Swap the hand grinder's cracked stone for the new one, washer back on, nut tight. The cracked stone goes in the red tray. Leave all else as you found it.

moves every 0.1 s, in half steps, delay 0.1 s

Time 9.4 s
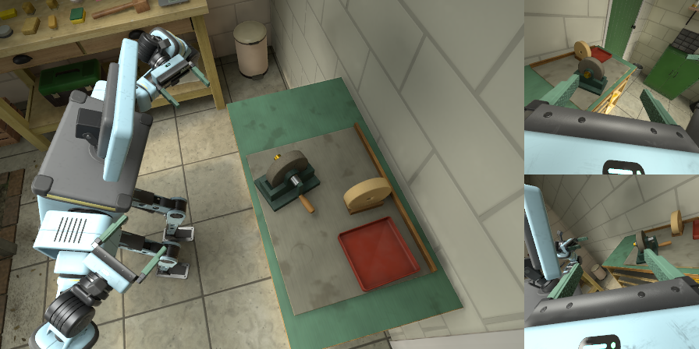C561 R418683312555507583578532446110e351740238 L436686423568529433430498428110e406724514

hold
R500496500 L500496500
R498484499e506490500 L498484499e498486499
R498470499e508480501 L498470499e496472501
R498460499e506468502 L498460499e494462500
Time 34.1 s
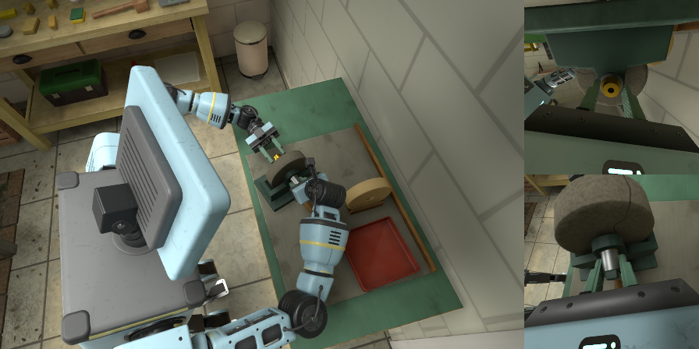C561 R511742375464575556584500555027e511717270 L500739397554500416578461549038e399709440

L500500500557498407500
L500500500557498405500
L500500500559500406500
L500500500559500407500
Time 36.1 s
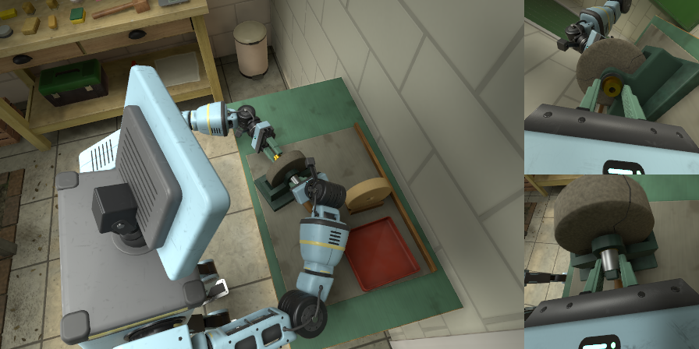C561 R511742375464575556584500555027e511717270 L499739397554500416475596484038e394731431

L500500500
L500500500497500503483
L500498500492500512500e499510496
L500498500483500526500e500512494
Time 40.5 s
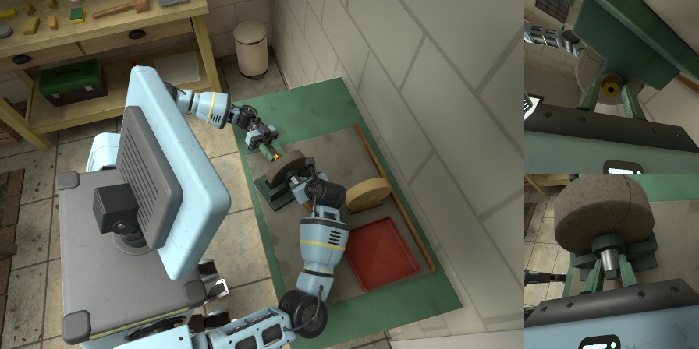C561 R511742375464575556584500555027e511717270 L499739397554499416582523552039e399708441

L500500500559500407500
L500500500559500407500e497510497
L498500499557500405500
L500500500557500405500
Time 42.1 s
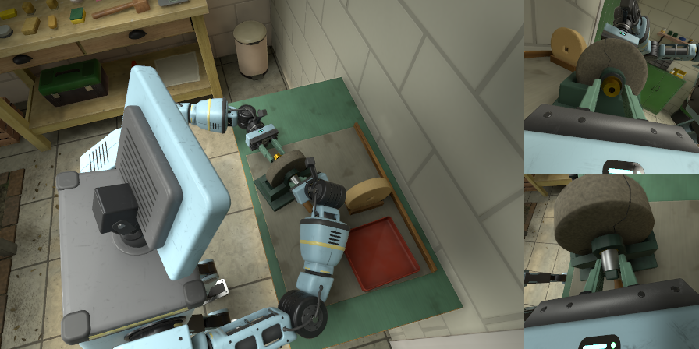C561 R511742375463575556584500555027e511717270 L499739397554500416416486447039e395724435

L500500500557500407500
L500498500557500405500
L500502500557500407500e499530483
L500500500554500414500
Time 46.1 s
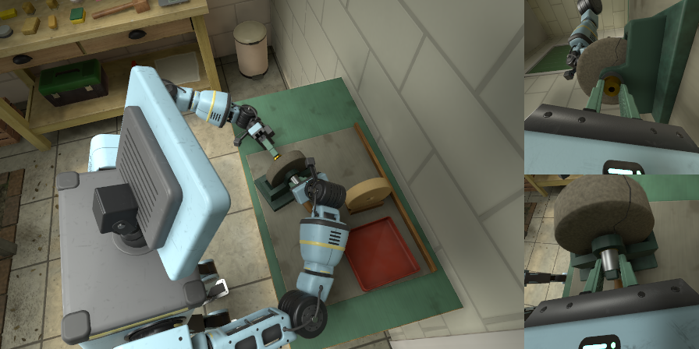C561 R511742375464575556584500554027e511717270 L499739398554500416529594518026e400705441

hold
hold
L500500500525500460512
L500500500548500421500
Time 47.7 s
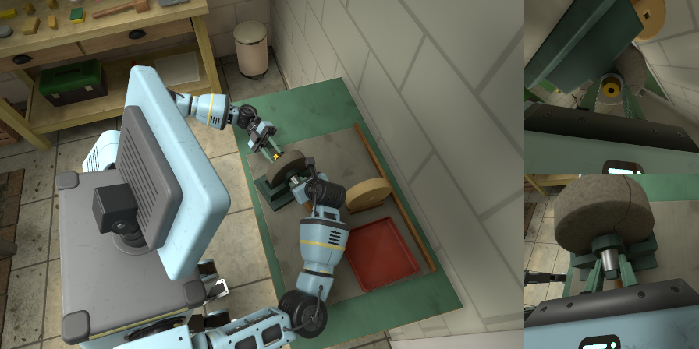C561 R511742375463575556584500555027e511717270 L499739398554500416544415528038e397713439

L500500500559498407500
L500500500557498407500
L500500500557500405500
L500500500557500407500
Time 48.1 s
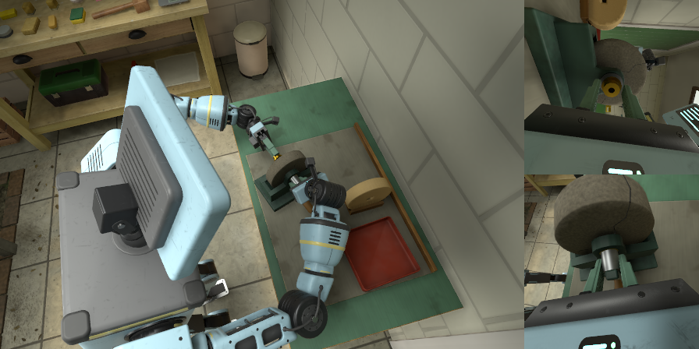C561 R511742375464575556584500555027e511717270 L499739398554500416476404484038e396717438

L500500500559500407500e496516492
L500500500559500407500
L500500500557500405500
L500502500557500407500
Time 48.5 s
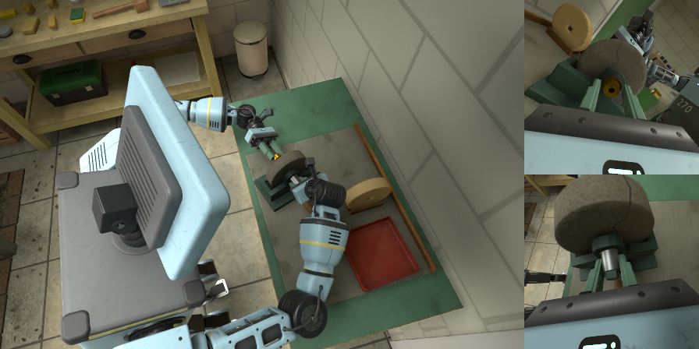C561 R511742375464575556584500555027e511717270 L499739398554500416424457451038e395721436

L500500500559500406500e497524489
L500500500559500406500
L500500500557500407500
L500500500557500407500
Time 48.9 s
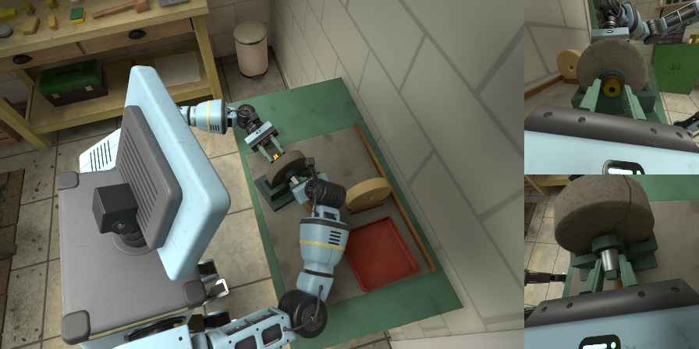C561 R511742375463575556584500555027e511717270 L499739398554500416422538450038e394727433

L500500500559500407500e499528483
L501500498555500413500
L501500498534500446500
L500500500510500480500
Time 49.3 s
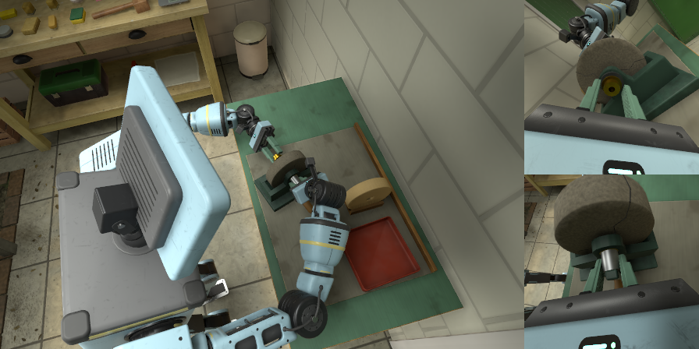C561 R511742375463575556584500555027e511717270 L499739398554500416470593481038e394734429

hold
hold
L500500500494500513483
L500500500483500528500
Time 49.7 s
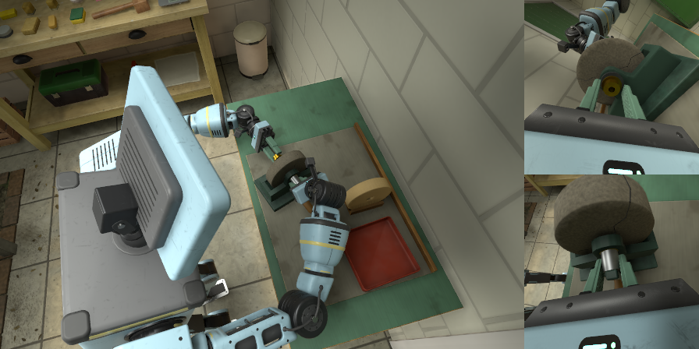C561 R511742375463575556584500555027e511717270 L499739398554499416478597485038e394735428

L500500500469500551500
L500500500456500572500
L499500502449500582500
L499500502448500584500
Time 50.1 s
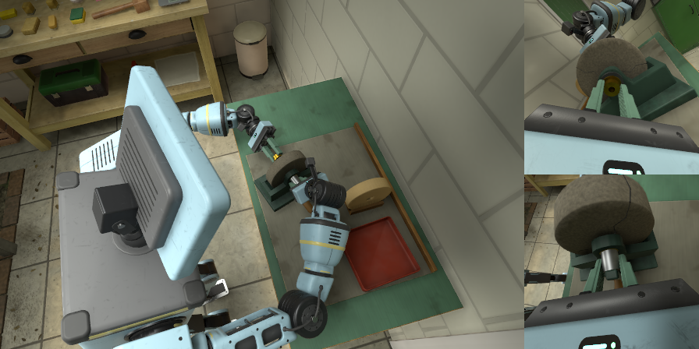C561 R511742375463575556584500555027e511717270 L499739398554500416446577466026e394732430

L499500502448500584500
L499500502449500582500
L499500502449500582500
L499500502448500584500
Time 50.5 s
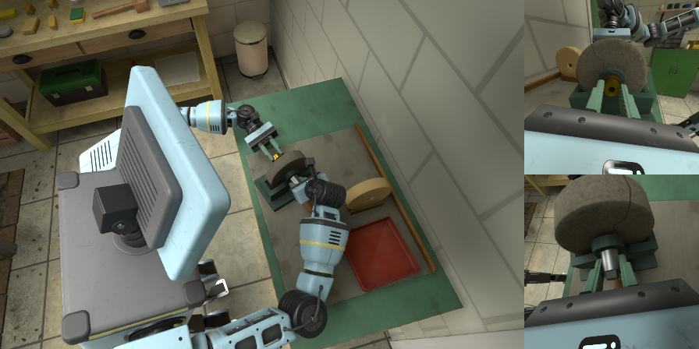C561 R511742375463575556584500555027e511717270 L499739398554500416416513447026e394726433

L499500504448500584500
L499500504448500584500e504472514
L499500504448500584500
L499500504449500582500
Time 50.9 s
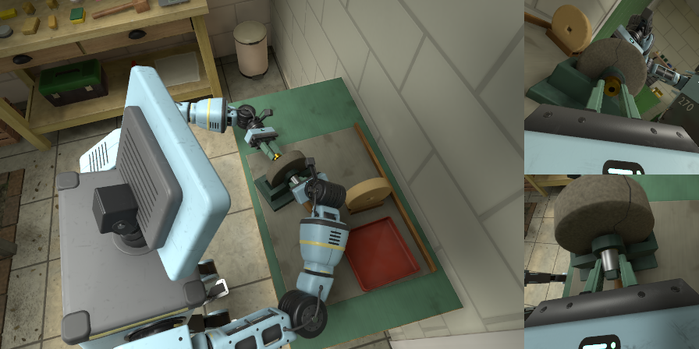C561 R511742375464575556584500554027e511717270 L499739398554500416431442456026e395721436

L499500504449500582500
L499500504448500584500
L499500504448500584500
L499500504448500584500
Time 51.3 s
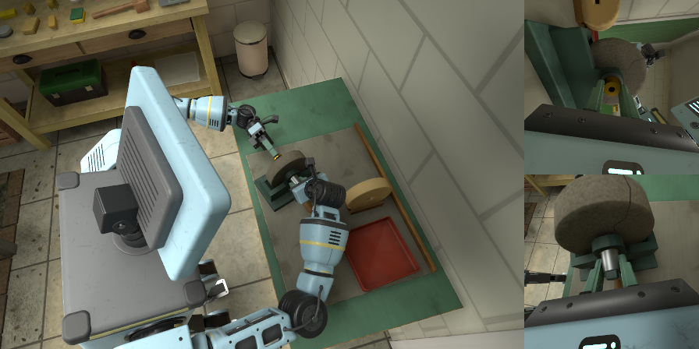C561 R511742375464575556584500555027e511718270 L499739398554500416482402489026e395717438

L501500503449500582500
L502500501452500577500e506480506
L502500501470500549500
hold
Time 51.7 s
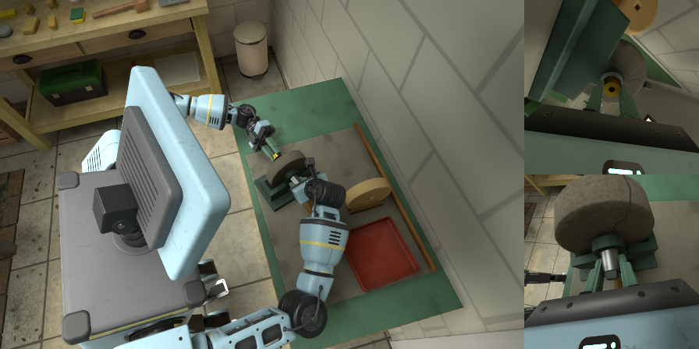C561 R511742375464575556584500555027e511717270 L498739398554500416541413526026e397713439

L500500500499500502500
hold
L499500502
L498500506
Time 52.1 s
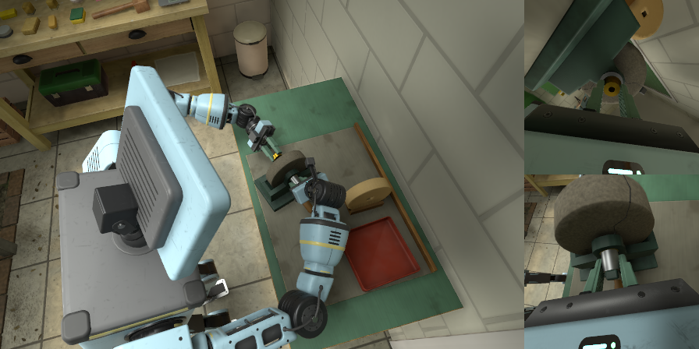C561 R511742375464575556584500555027e511717270 L498739398554500416548417530026e397713439

L495500509
L493502517504502501500
L487504521510504501500
L486508523520508502500
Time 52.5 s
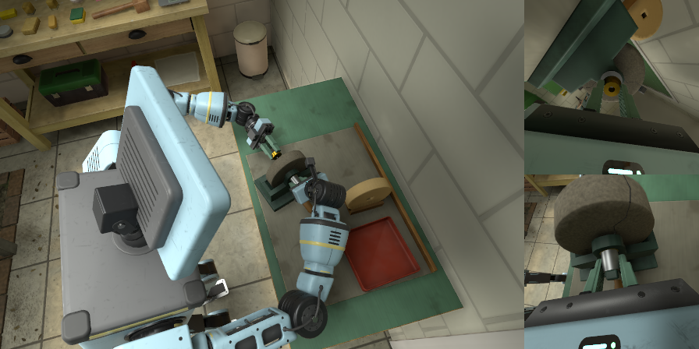C561 R511742375464575556584500555027e511717270 L497739401553502415548417528026e396712440

L488512524528512505500
L494516519536516505500
L497518516542518505500
L498518514546518506500
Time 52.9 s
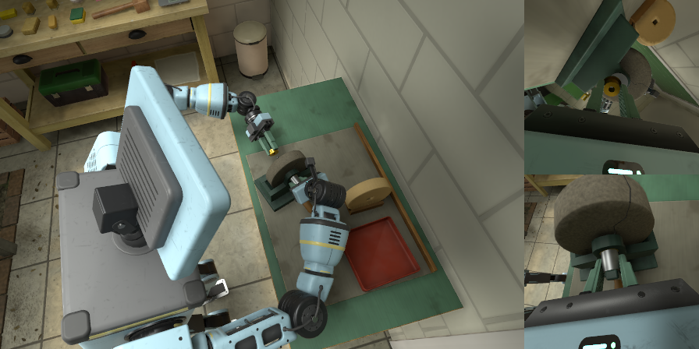C561 R511742375464575556584500555027e511717270 L495742406544524413552415503026e397708441

L498516512546518508500
L499516510546518508500
L498518512546518506500
L498518512546520506500
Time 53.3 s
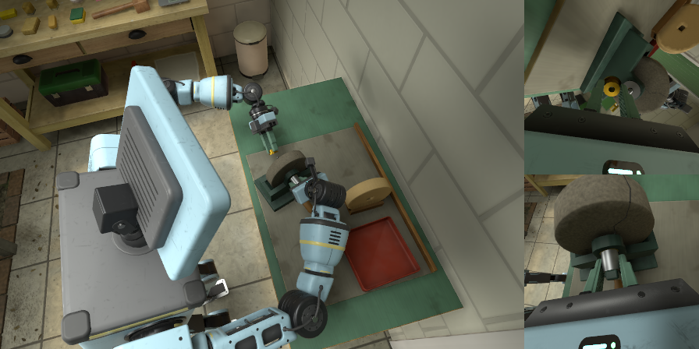C561 R511742375463575556584500555027e511717270 L495746408530555422555423467026e402704441

L499516510546520506500
L501516511548518507500
L500516513548518507500
L498516512546518506500
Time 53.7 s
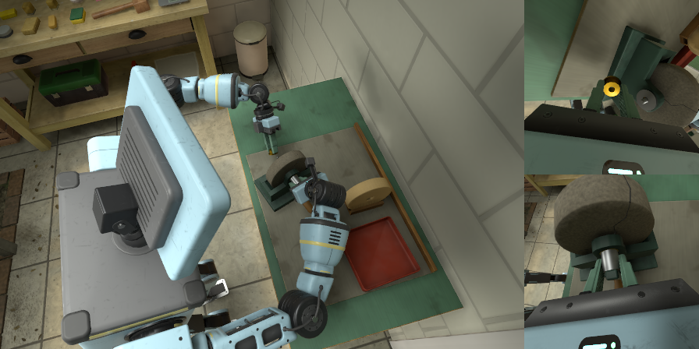C561 R511742375463575556584500555027e511717270 L494750411517581443551444435026e408701441

L498516512544518506500e530482497
L498518512544518506500
L500518513544518506500
L499522510542518507500
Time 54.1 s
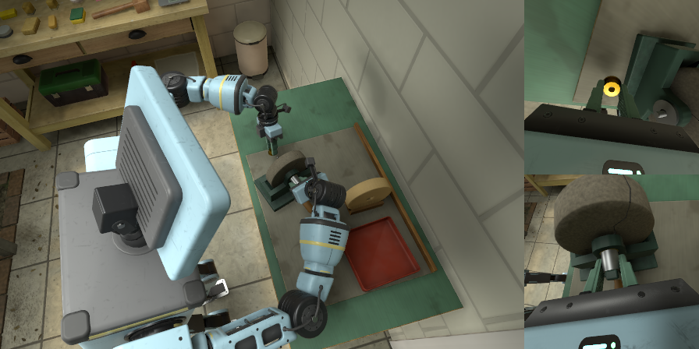C561 R511742375463575556584500555027e511717270 L494754413506596472543472414026e414698441

L499526508536516505500
L499528508528512505500
L498526506520508504500
L499522502510504501500
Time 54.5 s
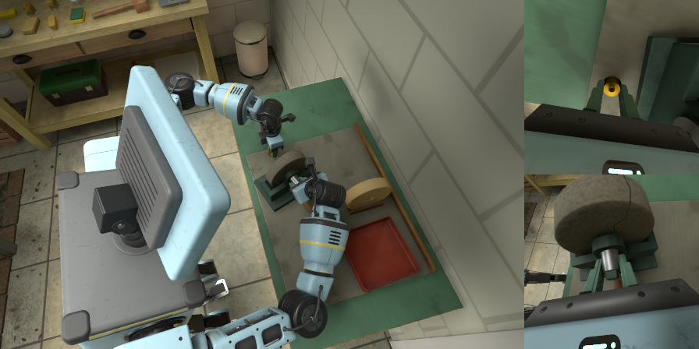C561 R511742375463575556584500555027e511717270 L494759415500600497534497406026e420698439

L500516500
L500508500
L500502500500500500500
hold
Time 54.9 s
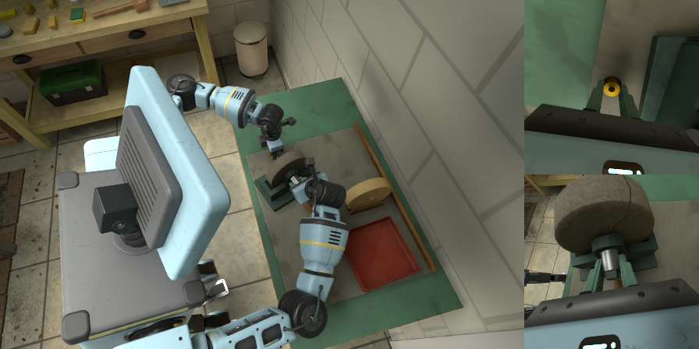C561 R511742375463575556584500555027e511717270 L494762415500600500532500405026e421699439

hold
L500502500
L500506500
L500508500
L500508500
L500508500
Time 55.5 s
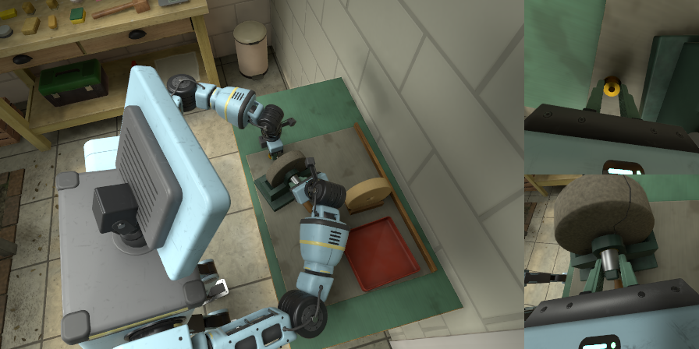C561 R511742375463575556584500555027e511717270 L494763415500600500532500405026e421699439

L500510500
L500510500
R500500500 L500500500
hold
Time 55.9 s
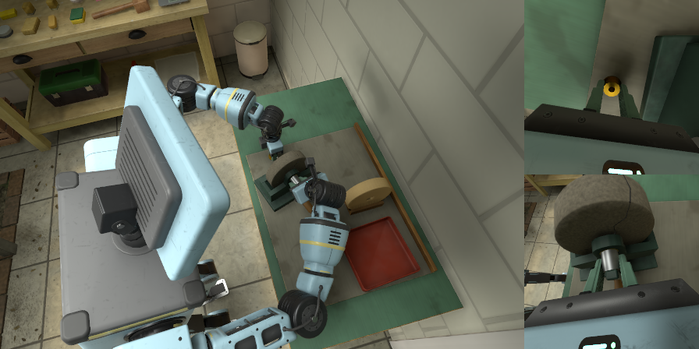C561 R511742375464575556584500555027e511717270 L494764415500600500532500405026e421700439

hold
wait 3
L500500500500500500529
hold
hold
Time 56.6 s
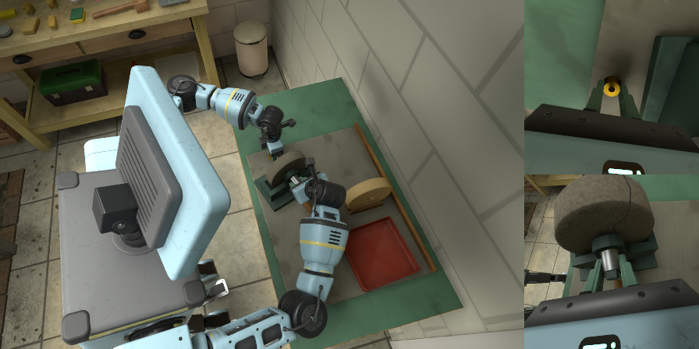C561 R511742375463575556584500555027e511717270 L494764415500600500532500405026e421700439

hold
hold
hold
L500498500
L500492500
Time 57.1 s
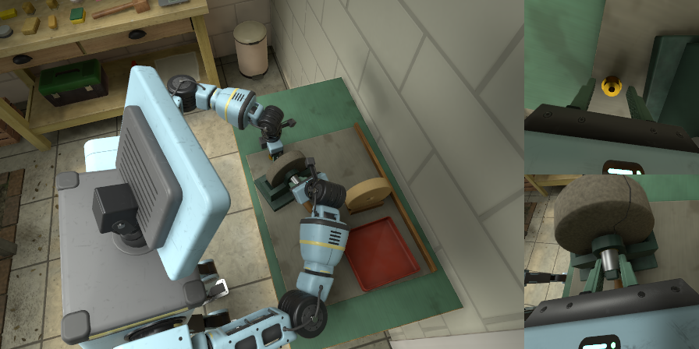C561 R511742375463575556584500555027e511717270 L494764415500600500532500405055e421700439

L500484500496500499500
L499476497489498494500
L500470494482496490500
L501468492473496487500
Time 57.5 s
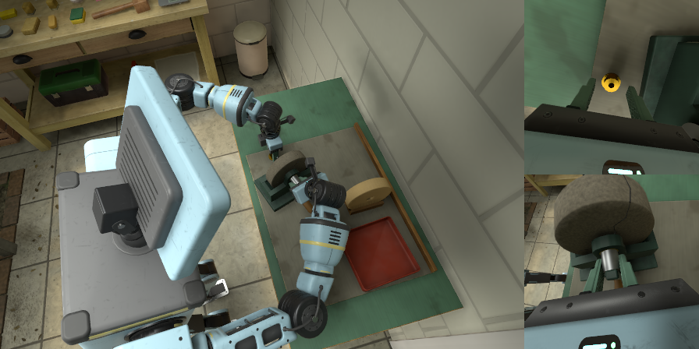C561 R511742375463575556584500555027e511717270 L494760415503600494533494406055e419699439

L499470489463496484500
L499476489458496480500
L499478489456494480500
L499482489456494480500
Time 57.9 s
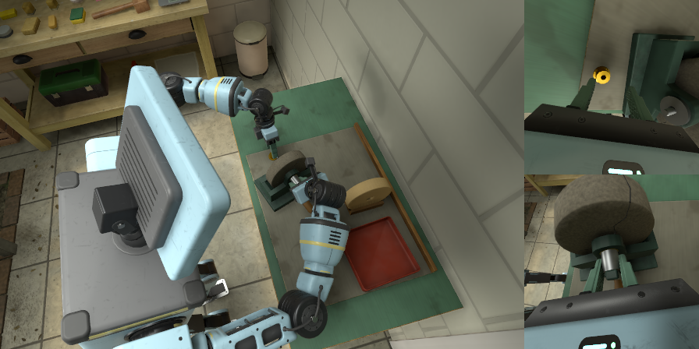C561 R511742375463575556584500555027e511717270 L494754413517593467534464413055e410698441

L499482489456494480500
L499482489454494479500
L501482490455494477500
L502482488455494477500
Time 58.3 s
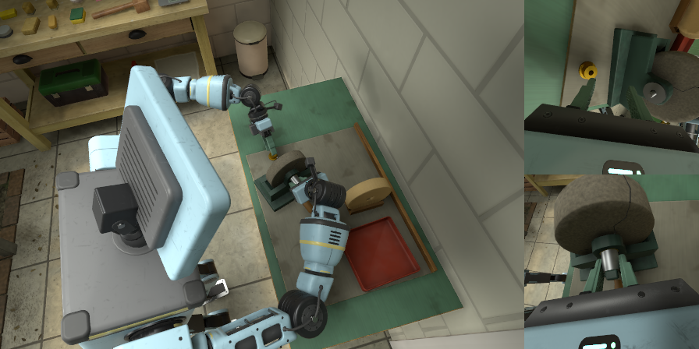C561 R511742375463575556584500555027e511717270 L494750411532574440529432432055e400700442

L499482489454496479500
L500482487454496479500
L500482487456494480500
L502480488456494480500
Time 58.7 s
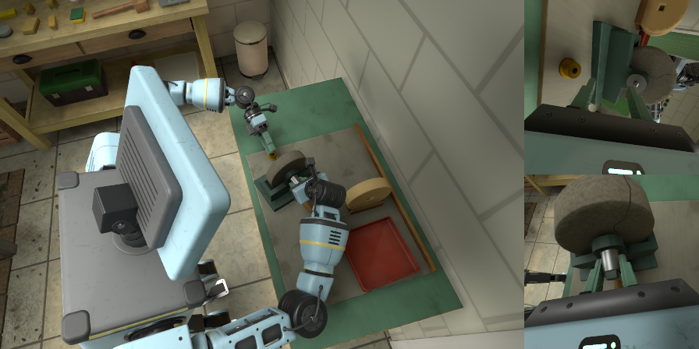C561 R511742375463575556584500555027e511717270 L494746408545543422518410460055e395704442

L502480486458494480500
L506480481462494482500e502522494
L509480478468496483500
L511482478475498488500
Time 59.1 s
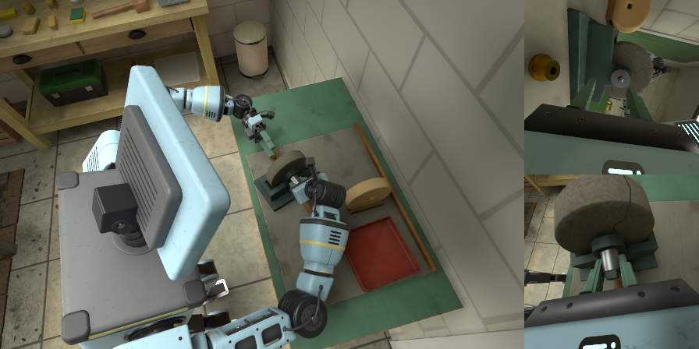C561 R511742375463575556584500555027e511717270 L494742406552516416507401486055e394709440

L509486478483498493500
L508490482490498497500
L506494487496500499500
hold
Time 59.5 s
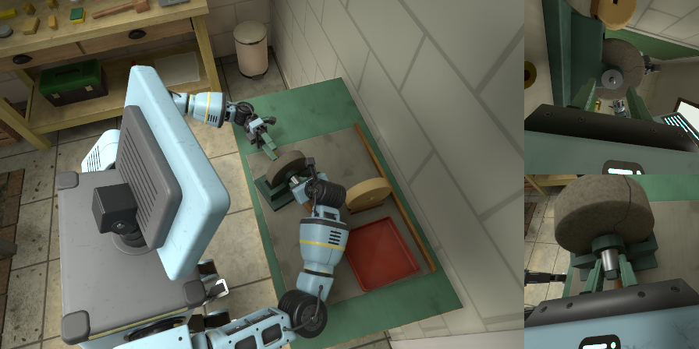C561 R511742375463575556584500555027e511717270 L497739401554500416500400500055e395712439

hold
hold
L501500496
L504500493
L508500488
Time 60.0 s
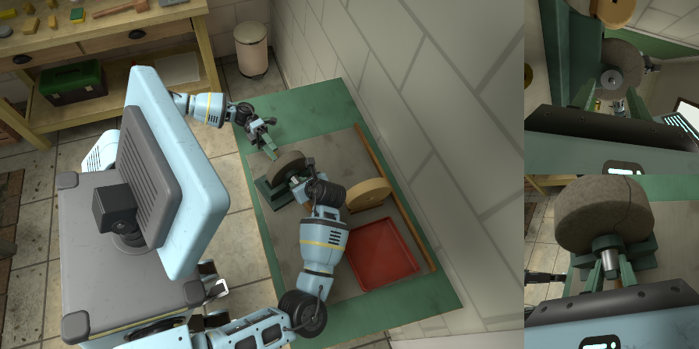C561 R511742375463575556584500555027e511717270 L497739400554500416500400500055e395713439

L509500484
L510500480
L510500480500498500500
L509500484
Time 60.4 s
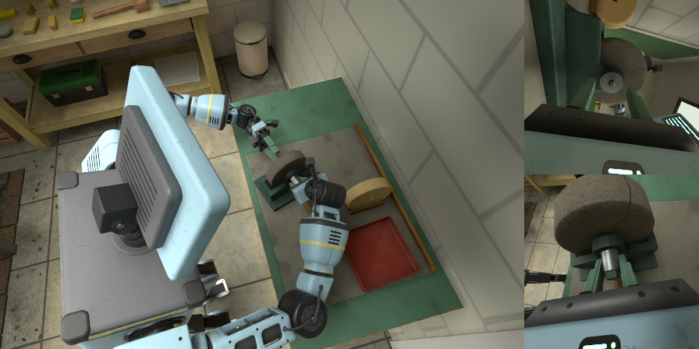C561 R511742375463575556584500555027e511717270 L499739398554500416500400500055e397714439

L508500488
L505500491
hold
hold
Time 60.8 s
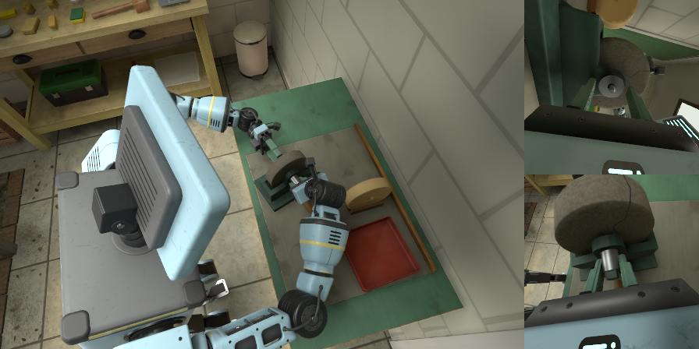C561 R511742375463575556584500555027e511717270 L501739394554500416500400500055e398715439

L502500501
hold
L500500500
L500500500500500500483
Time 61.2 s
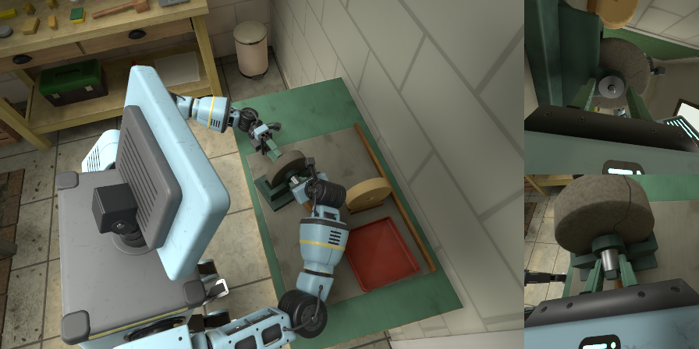C561 R511742375463575556584500555027e511717270 L501739394554500416500400500055e398715439

L500500500
hold
hold
hold
L497500503
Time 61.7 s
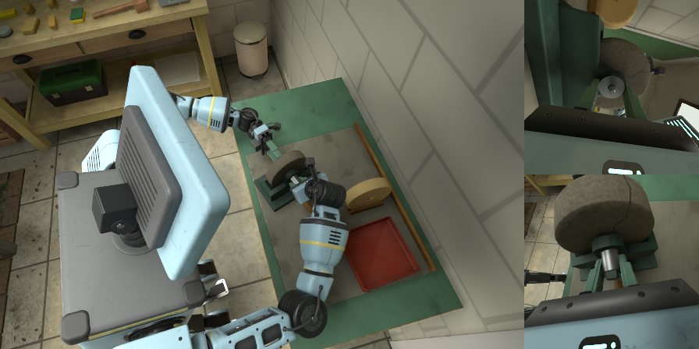C561 R511742375463575556584500555027e511717270 L501739394554500416500400500043e398715439

L493500508
L488500517
L484502524501500503500
L481504527507502504500
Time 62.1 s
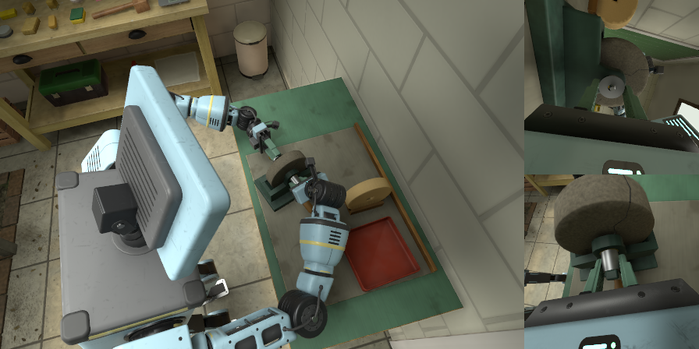C561 R511742375463575556584500555027e511717270 L499739397554500416500400500043e397714439

L478508529515502507500
L478512522525504512500
L479516519533504515500
L480520510540506519500
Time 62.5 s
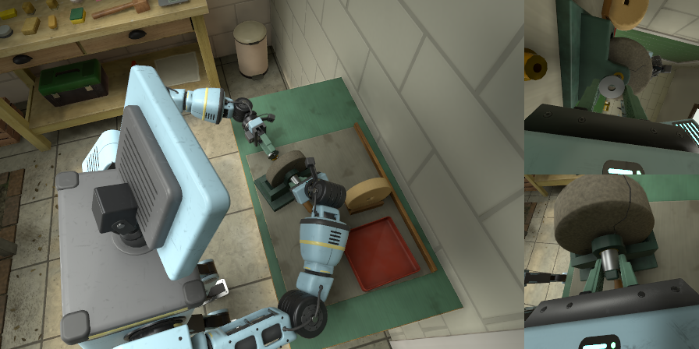C561 R511742375463575556584500555027e511717270 L494741402552516416507401485043e393709440

L481520508543506522500
L483520507545506523500
L483522507546506521500
L486522506546506521500
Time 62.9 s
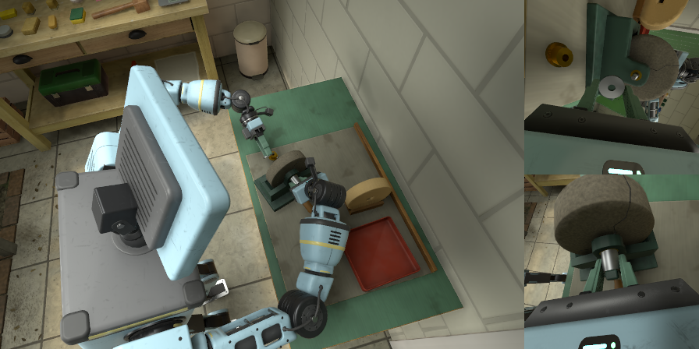C561 R511742375463575556584500555027e511717270 L490746404543550425521414454043e392702442

L486520506545506523500
L485520508545506523500
L485520508546506521500
L483520507548506521500
